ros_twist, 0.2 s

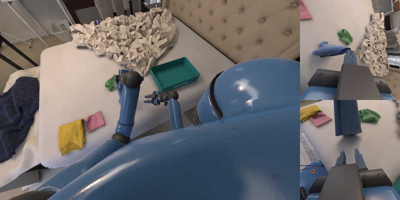R 438 -173 121, 54 63 -56, 80 -58 13, 31. L 534 -43 332, 74 21 -64, 65 -48 59, 1. Base. Camera 88 -30 809, 42 -21 -88, -45 -89 0

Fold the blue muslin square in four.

right_twist: {linear: {x: -0.005, y: 0.001, z: 0.002}, angular: {x: -0.25, y: 0.00, z: 0.12}}
right_gripper: {position: 0.031}
left_twist: {linear: {x: 0.021, y: 0.059, z: -0.095}, angular: {x: -0.02, y: 0.01, z: 0.07}}
left_gripper: {position: 0.000}
cmd_vel: {linear: {x: 0.000, y: 0.000}, angular: {z: 0.00}}
